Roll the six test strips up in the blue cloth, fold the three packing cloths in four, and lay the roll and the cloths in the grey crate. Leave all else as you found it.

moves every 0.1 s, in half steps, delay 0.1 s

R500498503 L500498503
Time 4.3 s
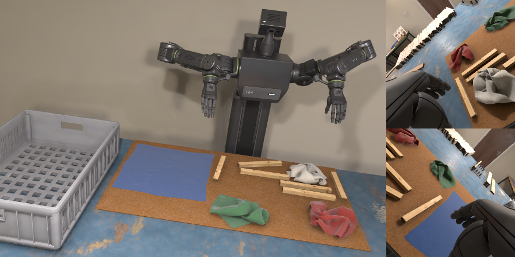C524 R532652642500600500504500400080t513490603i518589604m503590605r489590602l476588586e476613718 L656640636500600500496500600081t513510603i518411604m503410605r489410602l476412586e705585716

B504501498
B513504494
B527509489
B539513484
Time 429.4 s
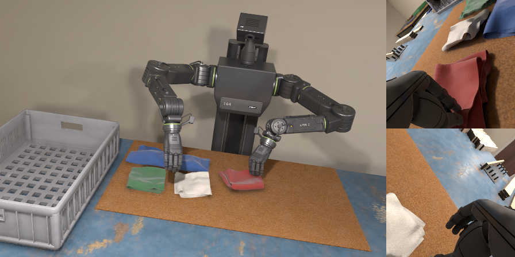C524 R502670553496599514527514405040t513513605i518566605m503566605r489566602l477568592e471616639 L578691589500600500561500579000t513470605i518457606m502459607r489462602l477460592e665638629

L496512495
L496510495
hold
hold
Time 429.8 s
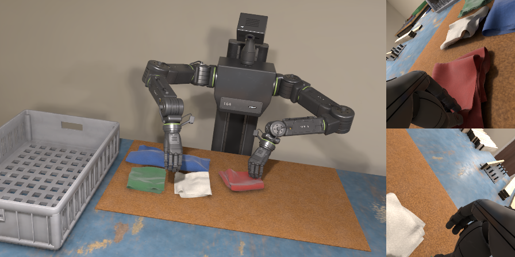C524 R502670553496599514527514405040t513513605i518566605m503566605r489566602l477568592e471616639 L578693588500600500561500579000t513470605i518457606m502459607r489462602l477460592e664639628

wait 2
L502498504t501489497i499506498m501503498r500498500l499498501
L503498507t500500499i500494501m500491500r499490501l496489502
L504498508t500512499i500483501m500480499r499479501l498478501
L506496509t500517499i500478500m501480499r500476500l500477500
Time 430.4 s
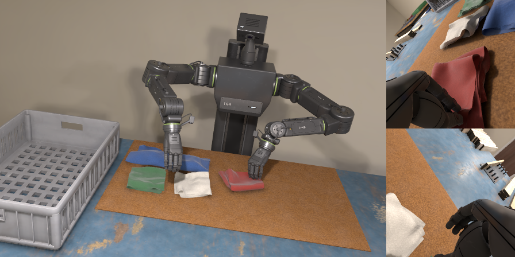C524 R502670553496599514527514405040t513513605i518566605m503566605r489566602l477568592e471616639 L578693588500600500561500579000t513470605i518457606m503457607r489459603l476457593e664640628

L507496507m501488498l502485499
L506496509i500490498m501491499
L506496509m500495500r501496499l502496499
L504496508l501497499
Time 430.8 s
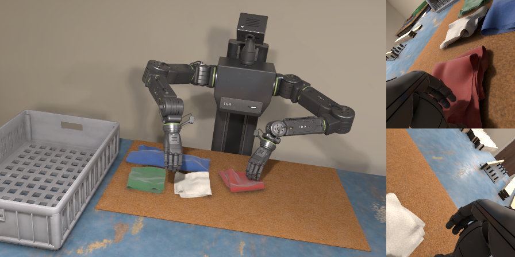C524 R502670553496599514527514405040t513513605i518566605m503566605r489566602l477568592e471616639 L579693589500600500561500579036t513486604i518436606m503438605r489436603l476435593e666639629

L504496508r500499500
L504498508
L506498509
L506498509
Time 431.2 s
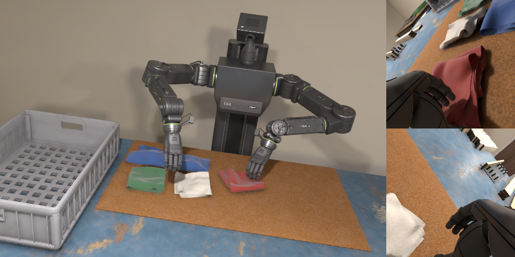C524 R502670553496599514527514405040t513513605i518566605m503566605r489566602l477568592e471616639 L579692590500600500561500579040t513487604i518434605m503435605r489434602l477432592e666639630

L506496509
L504496508
L504496505
hold
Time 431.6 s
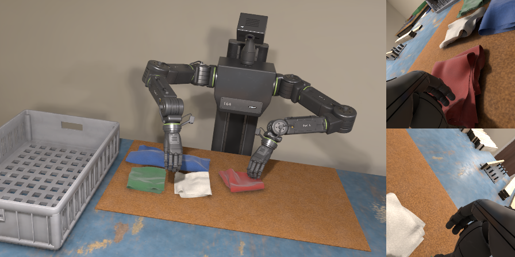C524 R502670553496599514527514405040t513513605i518566605m503566605r489566602l477568592e471616639 L580692592500600500561500579040t513487604i518434605m503435605r489434602l477432592e667639630

hold
hold
L500486503
L503472502
L508448503499500502500e508470503
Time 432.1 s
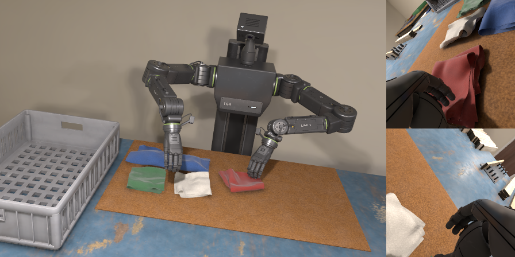C524 R502670553496599514527514405040t513513605i518566605m503566605r489566602l477568592e471616639 L581692592500600500561500579040t513487604i518434605m503435605r489434602l477432592e668639630

L517434504e517464510
L536424508495504504500e535460527
L558426512494506505500
L573432515493508507500
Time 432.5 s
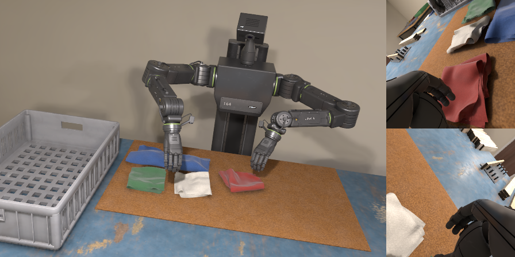C524 R502670553496599514527514405040t513513605i518566605m503566605r489566602l477568592e471616639 L583682592499600499561501579040t513487604i518434605m503435605r489434602l477432592e671633632

L582438516494506505500
L584440516493506507500
L586440514493506507500
L583442515493508507500
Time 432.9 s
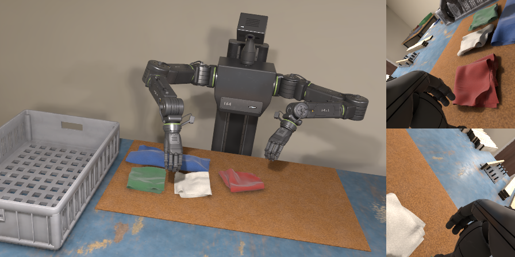C524 R502670553496599514527514405040t513513605i518566605m503566605r489566602l477568592e471616639 L596671594495600495564507576040t513487604i518434605m503435605r489434602l477432592e683629645

L580444515494508505500
L571448514494508505500
L565456512494506505500
L555462509495504504500
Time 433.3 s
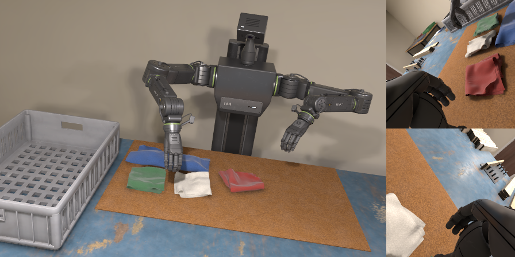C524 R502670553496599514527514405040t513513605i518566605m503566605r489566602l477568592e471616639 L610661596490599491567513573040t513487604i518434605m503435605r489434602l477432592e692628659

L543468508496504502500
L531476508
L523484506499502502500
L514490505
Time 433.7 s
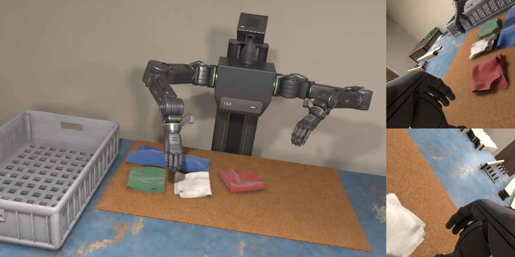C524 R502670553496599514527514405040t513513605i518566605m503566605r489566602l477568592e471616639 L618655597488599488569517570040t513487604i518434605m503435605r489434602l477432592e695628668

L506494502
hold
hold
hold
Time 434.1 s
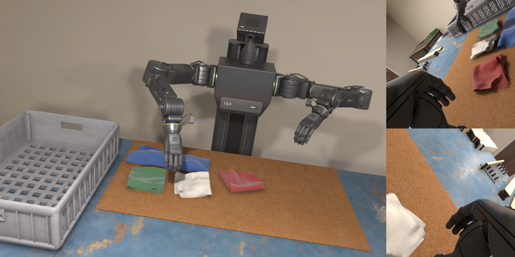C524 R502670553496599514527514405040t513513605i518566605m503566605r489566602l477568592e471616639 L620654598487598488569517570040t513487604i518434605m503435605r489434602l477432592e695628670

hold
hold
hold
L498500503
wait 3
R499498509498502499500t500497500i500502500m500502500r500502500l500503500 L499498502
R497498518497504500500t500492500i500508500m500508500r500508500l500508499
